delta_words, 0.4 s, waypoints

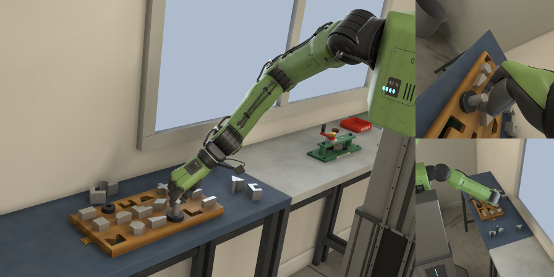R -3 708 1287, -27 93 26, -71 0 -70, 8, tips 15 30 124, 16 61 125, 7 45 63, -10 43 55. Camera 786, 4 37 93, 99 -12 0

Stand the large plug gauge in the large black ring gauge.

R right 1 down 9 close 8t502519494i503484494m500500500r500499501
